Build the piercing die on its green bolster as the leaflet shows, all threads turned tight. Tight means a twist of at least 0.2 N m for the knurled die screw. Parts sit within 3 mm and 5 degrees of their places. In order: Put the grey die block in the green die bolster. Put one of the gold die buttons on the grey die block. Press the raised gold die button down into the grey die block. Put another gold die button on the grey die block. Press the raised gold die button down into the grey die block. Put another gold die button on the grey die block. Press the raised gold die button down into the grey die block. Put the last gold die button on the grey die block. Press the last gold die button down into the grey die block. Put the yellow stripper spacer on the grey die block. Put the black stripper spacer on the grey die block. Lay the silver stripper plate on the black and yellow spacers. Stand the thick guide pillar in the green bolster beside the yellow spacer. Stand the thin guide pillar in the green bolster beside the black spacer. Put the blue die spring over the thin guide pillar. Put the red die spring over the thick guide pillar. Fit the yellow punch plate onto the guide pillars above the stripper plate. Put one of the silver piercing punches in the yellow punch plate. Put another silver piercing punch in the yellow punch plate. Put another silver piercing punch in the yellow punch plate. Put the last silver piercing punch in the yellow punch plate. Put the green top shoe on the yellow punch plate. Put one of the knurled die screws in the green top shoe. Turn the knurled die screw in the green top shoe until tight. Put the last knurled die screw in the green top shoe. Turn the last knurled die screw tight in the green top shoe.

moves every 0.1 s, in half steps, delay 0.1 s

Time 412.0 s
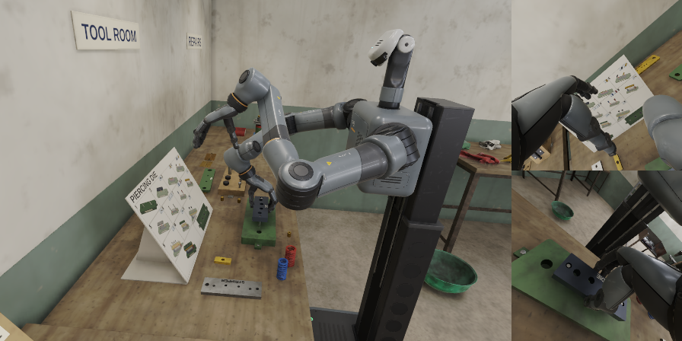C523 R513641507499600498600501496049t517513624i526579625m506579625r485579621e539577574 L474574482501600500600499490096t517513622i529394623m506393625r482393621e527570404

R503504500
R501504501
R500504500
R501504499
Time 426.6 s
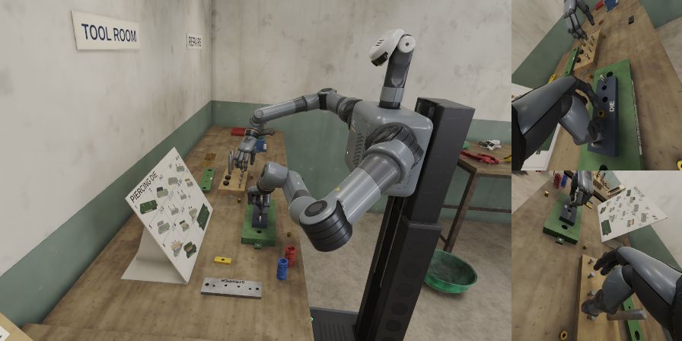C523 R497632589499600500456499410068t517505623i527588625m506589625r484589621e588553616 L513644501502600499545498411010t516474608i525439609m506455565r486457558e543587391

L505498477499500499500t501512506i501486504m500500506r500501505
L505500477t501506503i501491504m500501505r500500504
L507500479497500500500t500502500
L504500482m500500502
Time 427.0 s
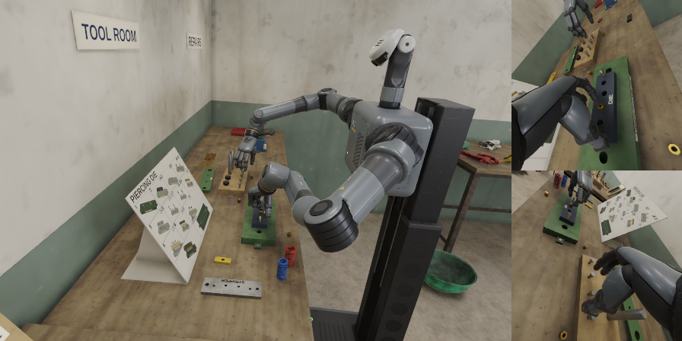C523 R497632589499600500456499410068t517505623i527588625m506589625r484589621e588553616 L514644496503600498545497411034t517488613i527420612m506456573r487459565e545585388

L503500486
hold
hold
L501500499
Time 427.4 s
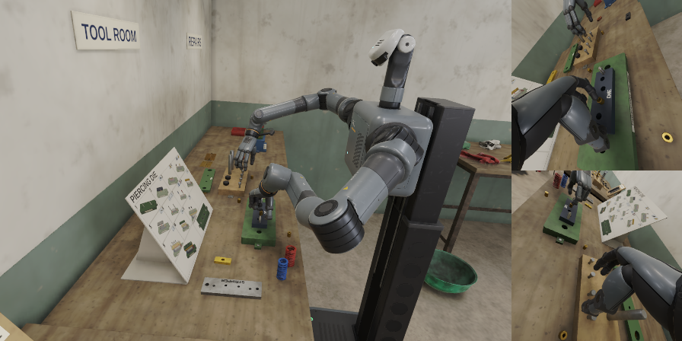C523 R497632589499600500456499410068t517505623i527588625m506589625r484589621e588553616 L515644493502600497545496411035t517488612i527419613m506456575r487459566e546584386

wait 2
L500502500
L500506500
L500512500
L500518497
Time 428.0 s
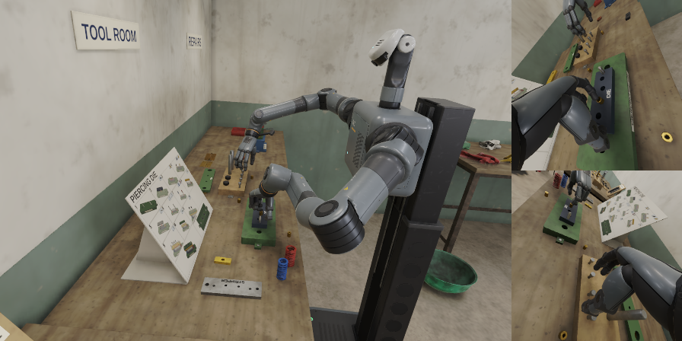C523 R497632589499600500456499410068t517505623i527588625m506589625r484589621e588553616 L515644493502600497545497411034t517488612i527420613m506456575r487459566e546584385

L500526497
L500530497
L500528497i500496502
L501528496496500499500
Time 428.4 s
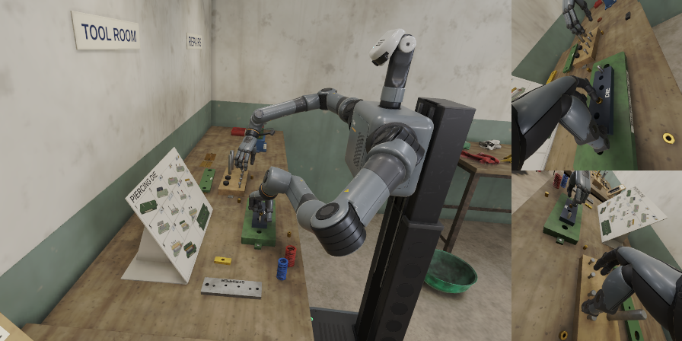C523 R497632589499600500456499410068t517505623i527588625m506589625r484589621e588553616 L514646494501600499545498411033t517488612i527422611m506456575r487459566e547585386

Li500495504
L501520496i500495504
Li500494504
L501516496
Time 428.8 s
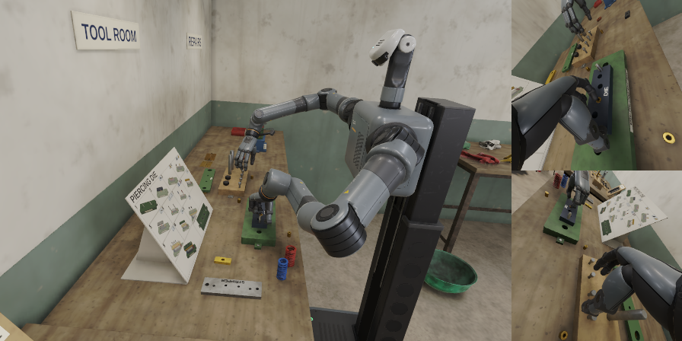C523 R497632589499600500456499410068t517505623i527588625m506589625r484589621e588553616 L514648494501600499545498411034t517489612i527421612m506456575r487459566e547586386

hold
L501518496i500494503
L501526496
L501532496
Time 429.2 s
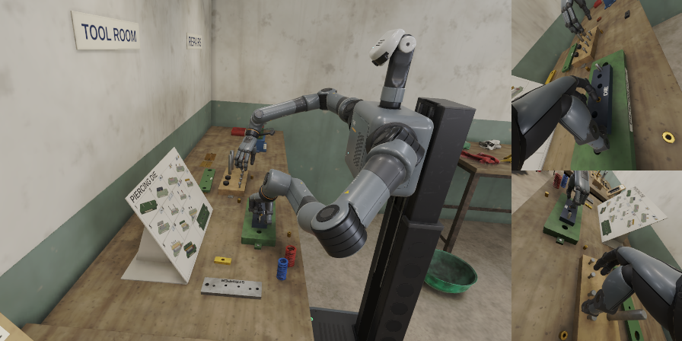C523 R497632589499600500456499410068t517505623i527588625m506589625r484589621e588553616 L514648494501600499545499411034t517489612i527420612m506456575r487459566e548586386

L500536494i501493503
L500538494i501493504
hold
hold
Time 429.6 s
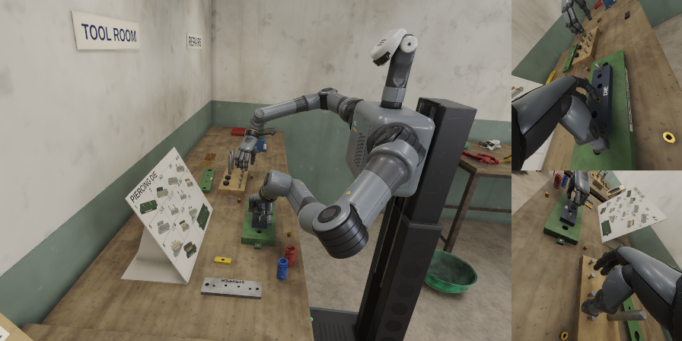C523 R498632589499600500456499410068t517505623i527588625m506589625r484589621e588553616 L514648494501600500545500411034t517489611i527420612m506456575r487459566e548587386

L501544493
L501548493
L501550493t500499502i501492505
hold
hold
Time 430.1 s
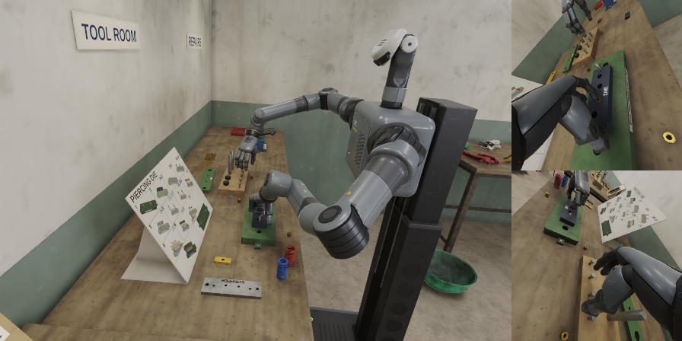C523 R498632589498600500456499410068t517505623i527588625m506589625r484589621e588553616 L514648494500600500545500411035t517489611i527420612m506456575r487459566e548587386

L503528491t500498500i500504498
L501504490t500498500i499510498
L501470493494506497500t500497499i500504500
L504434496497516500500t500493498i499505499m500500497r500500498e480444489
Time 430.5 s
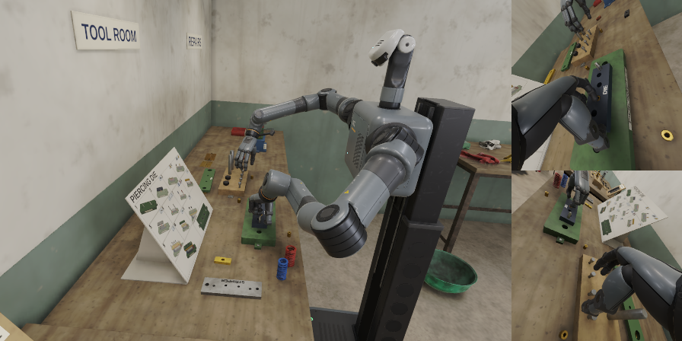C523 R497633589499600500456499410068t517505623i527588625m506589625r484589621e588553616 L515648493503600498545497411030t517487611i526425610m506456575r487459566e548586385

L514438494499524501500t501485495i500509495r500500497
L524468493499532501500t500500498i500497498m500500501r500500501
L532502490497536500500t500500499i500500499
L542524485499538499500t500501500i500500501
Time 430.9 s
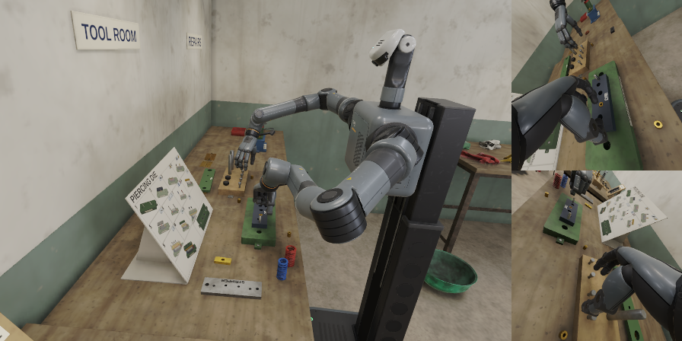C523 R497632589499600500456499410068t517505623i527588625m506589625r484589621e588553616 L518638491501600497526497404020t518479607i526428608m506456574r487460565e545576383

L548534482500538500500t500497500
L552536484501538499500t500498500i500501500
L552536484499536499500t500495499i500504499m500500498r500500499
L549534484499536499500t500499500i500501500m500500499r500501500
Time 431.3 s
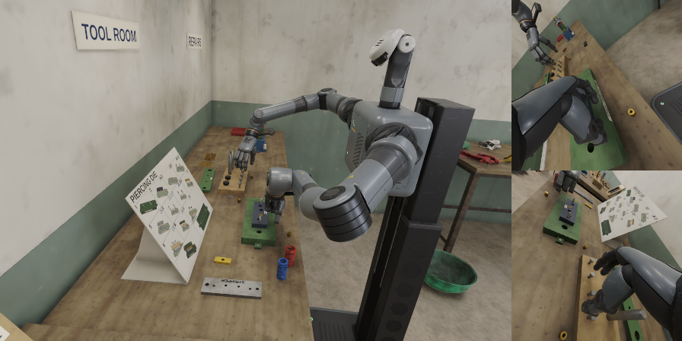C523 R497632589499600500456499410068t517505623i527588625m506589625r484589621e588553616 L528645488500600497499497400019t518478608i526430609m506456575r487459567e546574381

L546534484500536500500t500499500i500502500
L542536485500532500500t500495499i499506499m500500498r500500498
L532532490500524500500t499500500i500499500m500500501r500499500
L520524494500514500500i500498501
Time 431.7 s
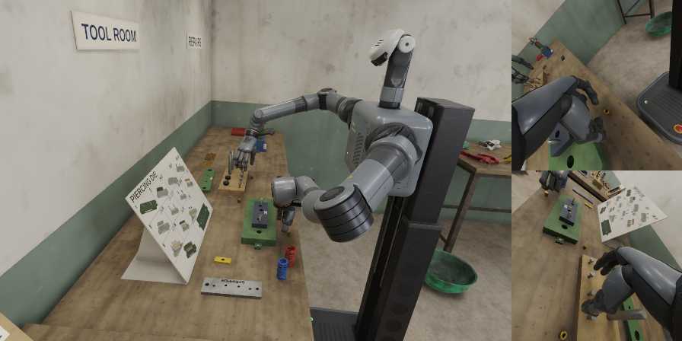C523 R497632589499600500456499410068t517505623i527588625m506589625r484589621e588553616 L537651485499600496476496403015t518475607i526433608m506456574r487460566e547574381

L508514497499506499500t500503501r500500501
hold
hold
hold
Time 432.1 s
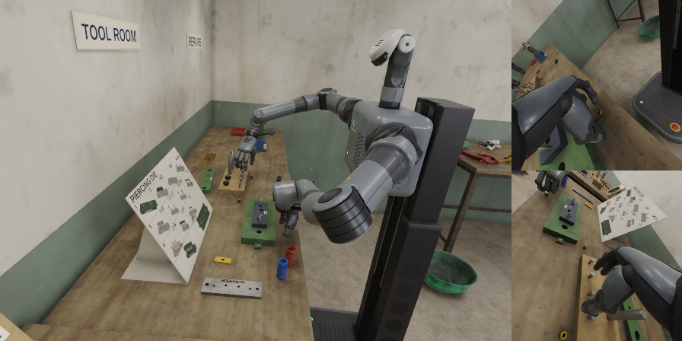C523 R497632589499600500456499410068t517505623i527588625m506589625r484589621e588553616 L540655484499600496470496405016t517476608i526431609m506456575r487460566e547575381

L501502501503500500500
L500504503504500499500
L499510504504500499500
L499512504504500499500
L500514503
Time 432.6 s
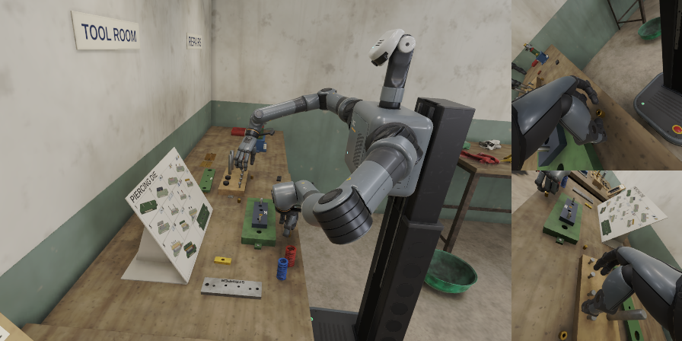C523 R497632589499600500456499410068t517505623i527588625m506589625r484589621e588553616 L540655485500600498470498405016t517476608i526431609m506456575r487460566e547575381

L500512503
hold
hold
hold
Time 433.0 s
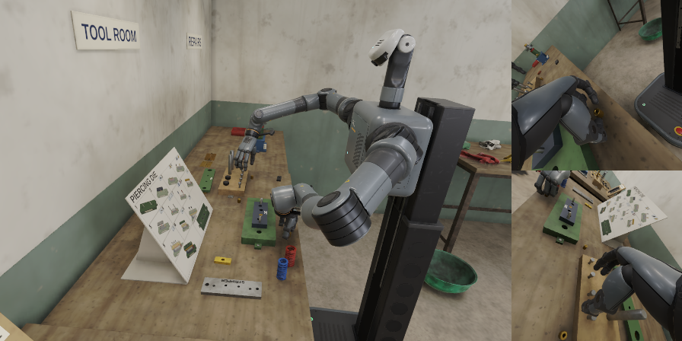C523 R497632589499600500456499410068t517505623i527588625m506589625r484589621e588553616 L540658486501600499470500405016t517476608i526431609m506456575r487460566e547577382

Lt500495500i500505500
hold
Li500505500
Li500505500
Lt500499500i500505500
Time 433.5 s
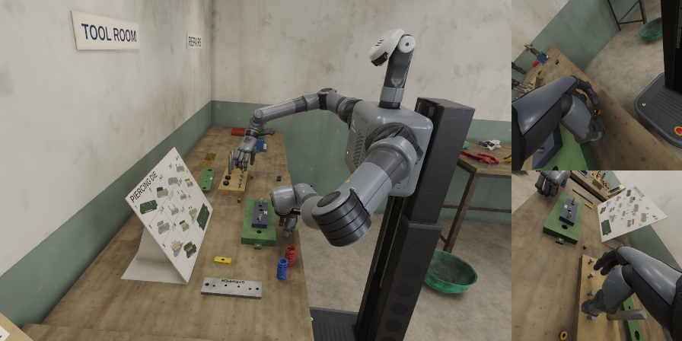C523 R497632589499600500456499410068t517505623i527588625m506589625r484589621e588553616 L540658486501600499470500405010t517472608i526436609m506456575r487460566e547577382

Lt500499500i500505500
Lt500497500i500505500
Lt500497500i500505500
Lt500496500i500505500
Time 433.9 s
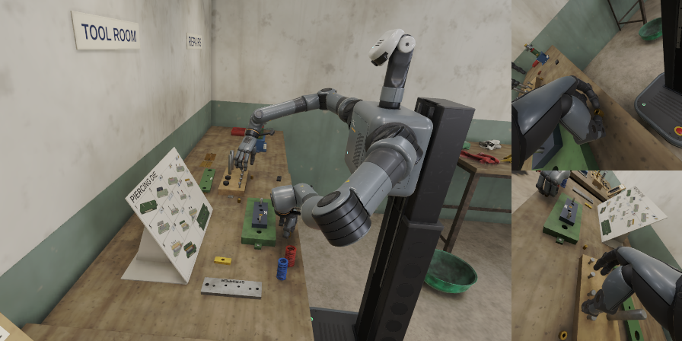C523 R497632589499600500456499410068t517505623i527588625m506589625r484589621e588553616 L540658486501600499470500405005t518470608i525442609m506456575r487460566e547577382

Lt500499499i500502499
Lt501495497i500505496m500500498r500500498
Lt501491495i499508494m500500497r500500497
L500496500t501490495i499509494
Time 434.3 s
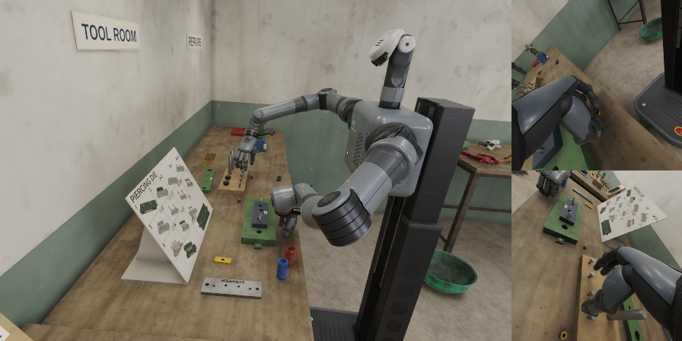C523 R497632589499600500456499410068t517505623i527588625m506589625r484589621e588553616 L540658486501600499470500405003t517469608i525444609m506456575r487460566e547577382

L500490500t501489496i499511494m500500497r500500497
L496476501500502500500t502489496m500500497r500500497
L489460503500508500500m500500497
L476448507500516500500m500500497r500500497
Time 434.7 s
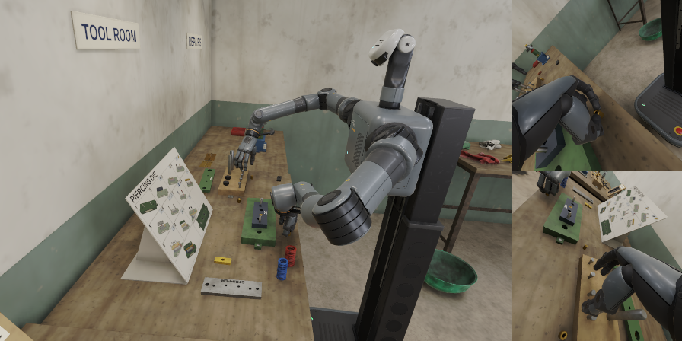C523 R497632589499600500456499410068t517505623i527588625m506589625r484589621e588553616 L539655486501600499469500405002t516468607i525444609m506456571r487460562e546576382

L463442512501524499500
L455442515501530499500m500500497r500499497
L449444518500532500500
L445458519499534499500i499511493m500500497r500499498
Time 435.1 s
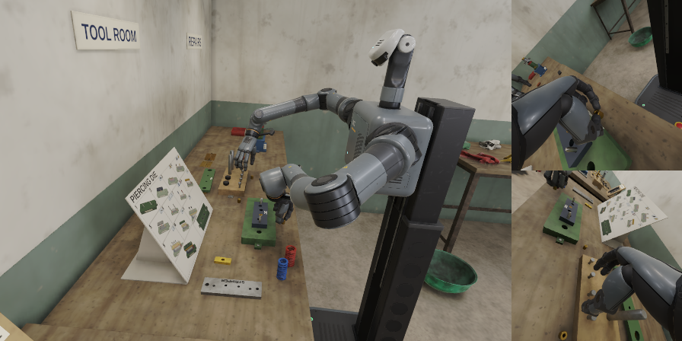C523 R497632589499600500456499410068t517505623i527588625m506589625r484589621e588553616 L534645487501600500457500410001t516468607i525444610m506456568r487459559e540569385

L440480522499534499500e456498557
L440504522500532497500
L442522519501528499500m500499498r500499499
L455528515500522500500
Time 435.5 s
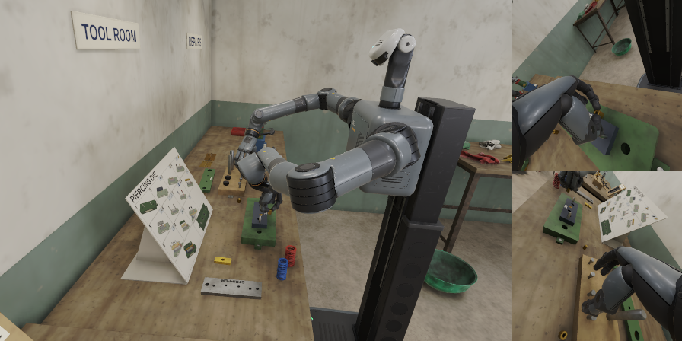C523 R497632589499600500456499410068t517505623i527588625m506589625r484589621e588553616 L520639492501600500434501425001t516468607i525444610m506456565r487458557e532568396

L472526509499514501500
L486518503500506500500
L494508500500502500500
hold
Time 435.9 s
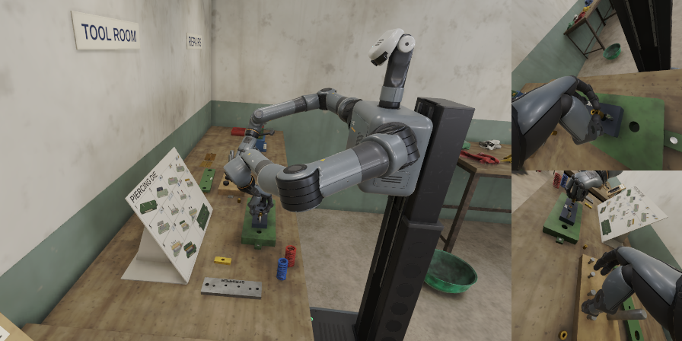C523 R497632589499600500456499410068t517505623i527588625m506589625r484589621e588553616 L513644494502600500426502433002t516468607i525444610m506455563r486457556e528572404

hold
L500502500
L500504500499500501500
L500508500
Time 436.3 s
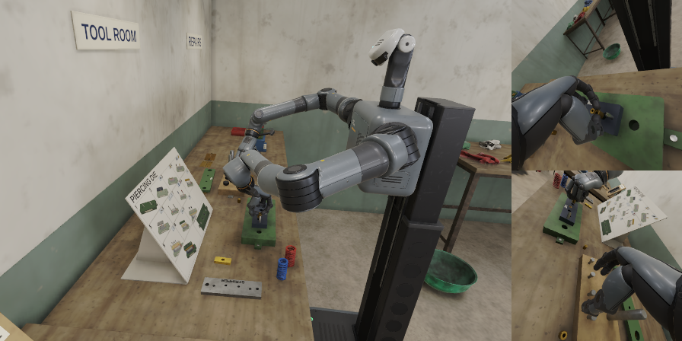C523 R497632589499600500456499410068t517505623i527588625m506589625r484589621e588553616 L512644494502600500425501433002t516468607i525444610m506455563r486457556e528572404

L500508500
L500510500t504490496
L500512500
L500512500
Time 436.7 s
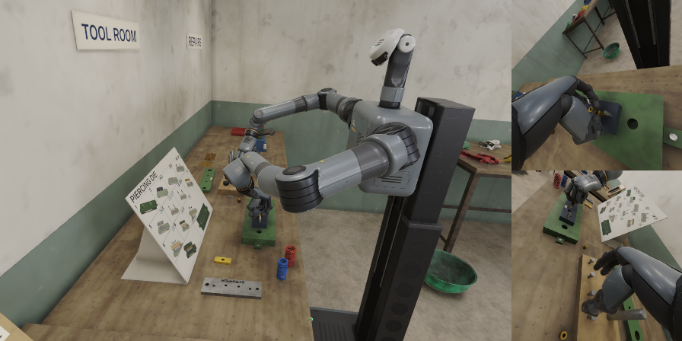C523 R497632589499600500456499410068t517505623i527588625m506589625r484589621e588553616 L512647494501600499425501433002t517468607i525444610m506455563r486457556e528573404

L500510500
L500498500
hold
L499498499
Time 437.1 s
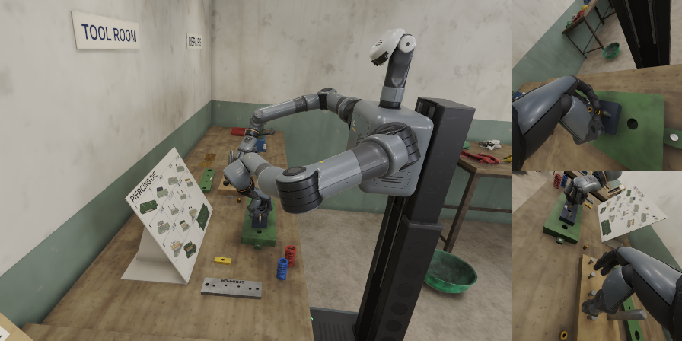C523 R497632589499600500456499410068t517505623i527588625m506589625r484589621e588553616 L513647494501600499425500433002t517468608i525444610m506455563r486457556e528574405

hold
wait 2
L499502499
L500504500
L500508500
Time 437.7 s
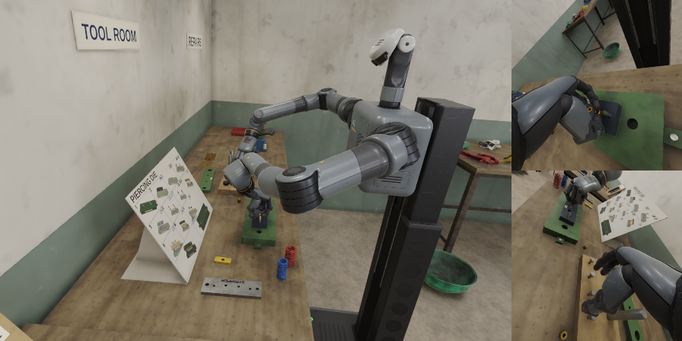C523 R497632589499600500456499410068t517505623i527588625m506589625r484589621e588553616 L512647494501600499425501433002t517468608i525444610m506455563r486457556e528574405

L500510500
hold
hold
L500506497t502492497i499509494
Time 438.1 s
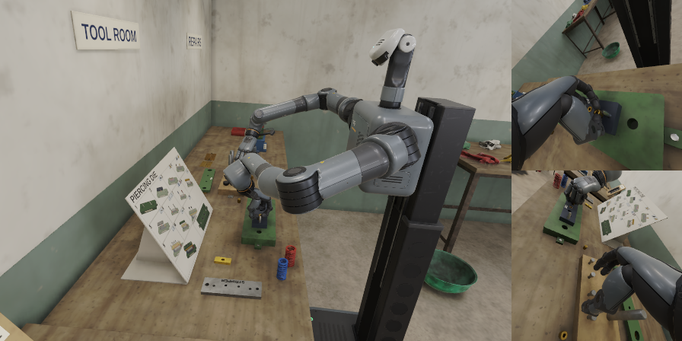C523 R497632589499600500456499410068t517505623i527588625m506589625r484589621e588553616 L513647495501600499425500433002t517468607i525444609m506455563r486457556e528574405

L500502497t501497499i500503498
L500498497t500501500i500499500
L500490497t500502500i500499500
L500484497t500503500i500498500
L499482499t500503500i500498500
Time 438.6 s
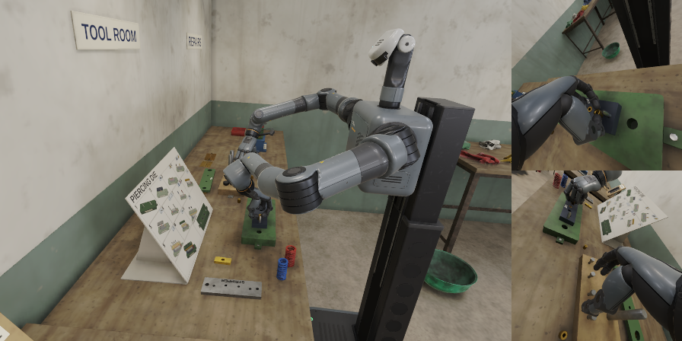C523 R497632589499600500456499410068t517505623i527588625m506589625r484589621e588553616 L512647494501600499425500433004t517469607i525443609m506455563r486457556e528574404

L494486497t500506500i501493500m500501502r500501502
L487492493t500510502i501487500m500501506r500501505
L481496490499500501500t500513502i502484500r500501505
L479498490t500516507i502483503m500500506r500501505
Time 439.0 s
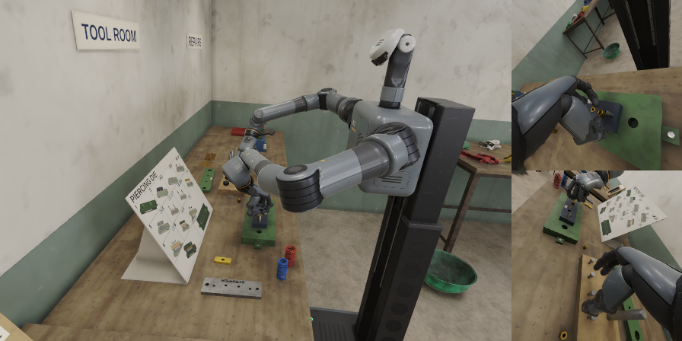C523 R497632589499600500456499410068t517505623i527588625m506589625r484589621e588553616 L511644493501600499425500433013t517475608i525436609m506456565r487458558e528573404

L479500490497500503500t500510504m500500506r500501505
L480500489t500504502m500500505r500501505
L483500492t500500499i500498501m500500504
L486500495
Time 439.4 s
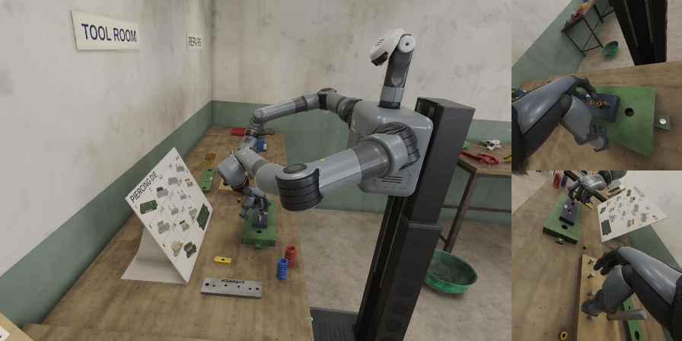C523 R497632589499600500456499410068t517505623i527588625m506589625r484589621e588553616 L507644491500600498425498433035t517489613i527420612m506456572r487460564e528572404

hold
L499500499
hold
hold
L500502500500500503500
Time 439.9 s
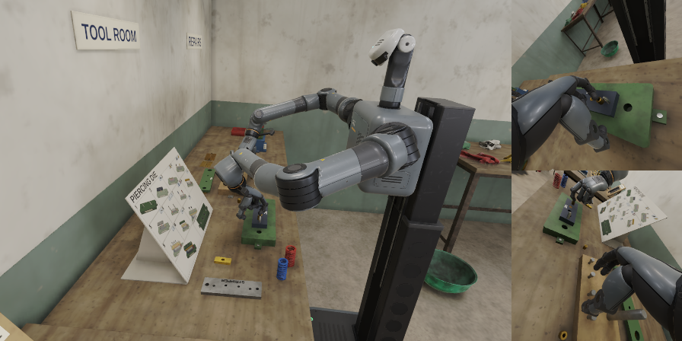C523 R497632589499600500456499410068t517505623i527588625m506589625r484589621e588553616 L505644490500600498425498433035t517489612i527419613m506456575r487460567e528572404

L500504500
L500510500
L499516501500500503500
L499522501
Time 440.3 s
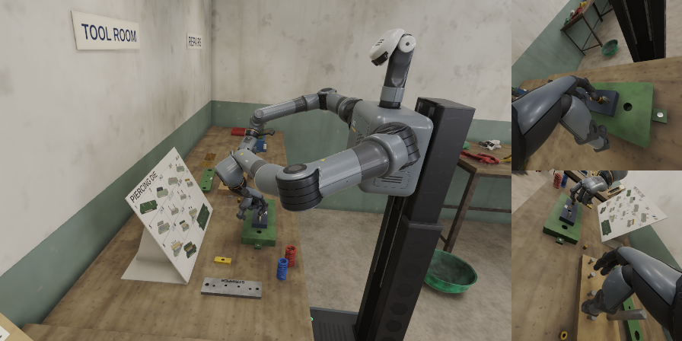C523 R497632589499600500456499410068t517505623i527588625m506589625r484589621e588553616 L505644490499600498425497433034t517489612i527419612m506456575r487460567e528572404

L499526499
L499528499i500497503
L497526500i500496504e499504504
L499520499i500495504
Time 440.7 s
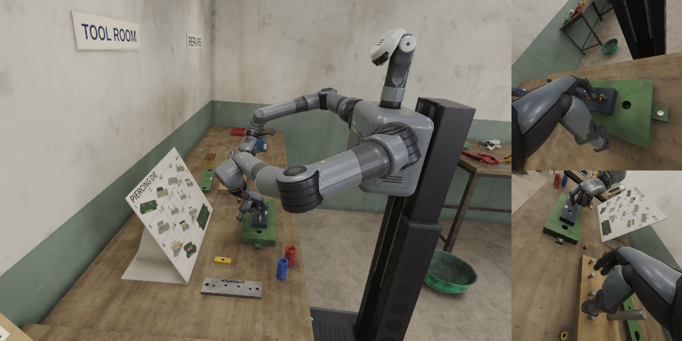C523 R497632589499600500456499410068t517505623i527588625m506589625r484589621e588553616 L505647491498600498425497434033t517489612i527422611m506456575r487460567e528574405

Li501494504
Li501493504
hold
Li501492503
L501518499
L503524500i501491503
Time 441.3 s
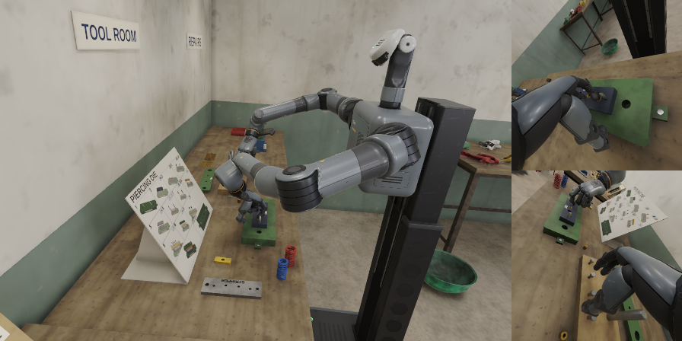C523 R497632589499600500456499410068t517505623i527588625m506589625r484589621e588553616 L504648491498600498425497433033t517489612i527422613m506456575r487460567e528573405

L503530500
L501534499i501490504
Li501489505
Li501487505
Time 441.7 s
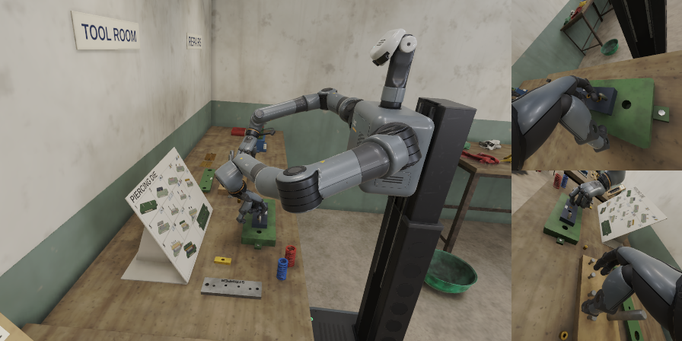C523 R498632589499600500456499410068t517505623i527588625m506589625r484589621e588553616 L505648491498600499425498434033t517488612i527423611m506456575r487460567e528574406

Li501486506
Li501485506
L500532497i501484506
L501536499
